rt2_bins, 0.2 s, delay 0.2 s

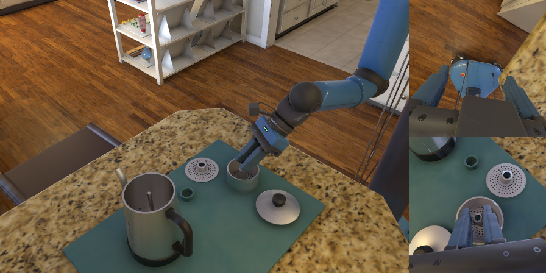R 470 -438 997, 47 -45 -76, -69 -73 0, 21. L 528 62 981, 0 0 -100, 0 -100 0, 94. Base. Camera 1061 -222 1629, -66 -37 -66, -48 88 -1

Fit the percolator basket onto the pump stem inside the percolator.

0 129 128 133 128 128 128 255 128 128 128 128 128 128 0 128 128 128
